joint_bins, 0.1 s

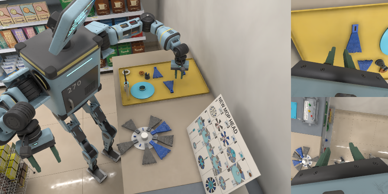R joints 135 73 -89 111 -90 104 -121, 437 -423 356, 32 -14 -94, -39 -92 0, 60. L joints 110 76 -106 94 -90 76 -44, 435 506 78, 0 -1 -100, -88 -48 0, 26. Torso joints 479. Base. Camera 966 -489 1073, -44 53 -73, 80 60 -5

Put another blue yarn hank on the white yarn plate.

128 128 128 128 128 128 128 140 126 132 130 115 130 128 123 61 128 128 128 128
